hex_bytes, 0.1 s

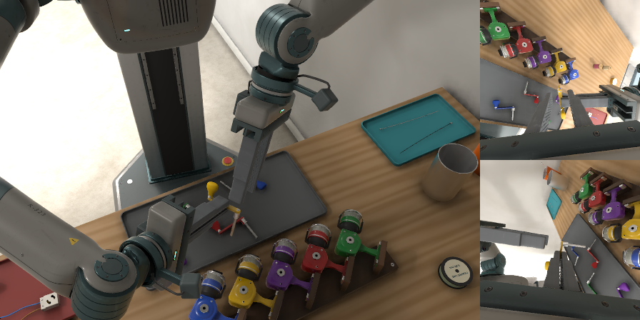R -32 641 389, 51 46 73, -22 88 -41, 3. L 9 605 401, -23 88 -41, -42 -47 -78, 36. Camera 825, 0 80 61, 100 0 0

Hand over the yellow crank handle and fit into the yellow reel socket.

800800800800800800FF97F97FA83780F81380AD47
